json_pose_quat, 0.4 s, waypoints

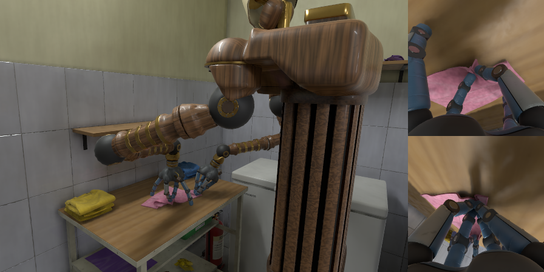R 545 -241 28, 40 31 -86, -63 78 -1, 6, tips 0 -14 181, 7 -1 183, 0 12 184, -8 -1 183. L 576 -49 45, 3 1 -100, -25 97 0, 4, tips 0 9 179, 115 0 177, 0 -14 178, -116 0 177. Base. Camera -239 828 592, 56 -81 -17, -82 -58 3
{"right": {"position": [0.545, -0.241, 0.028], "rotation": [0.248, -0.324, 0.909, 0.083], "gripper": 0.006, "thumb": [0.000, -0.014, 0.181], "index": [0.007, -0.001, 0.183], "middle": [0.000, 0.012, 0.184], "ring": [-0.008, -0.001, 0.183]}, "left": {"position": [0.576, -0.049, 0.045], "rotation": [0.017, -0.124, 0.992, 0.001], "gripper": 0.004, "thumb": [0.000, 0.009, 0.179], "index": [0.115, 0.000, 0.177], "middle": [0.000, -0.014, 0.178], "ring": [-0.116, 0.000, 0.177]}, "base": [0.000, 0.000, 0.000]}

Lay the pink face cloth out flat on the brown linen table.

{"right": {"position": [0.527, -0.242, 0.026], "rotation": [0.246, -0.325, 0.910, 0.082], "gripper": 0.000, "thumb": [0.000, 0.000, 0.174], "index": [-0.010, -0.001, 0.173], "middle": [0.000, -0.010, 0.173], "ring": [0.010, 0.000, 0.173]}, "left": {"position": [0.556, -0.060, 0.081], "rotation": [0.032, -0.102, 0.994, 0.003], "gripper": 0.000, "thumb": [0.000, 0.001, 0.174], "index": [0.116, 0.000, 0.177], "middle": [0.000, -0.003, 0.172]}}
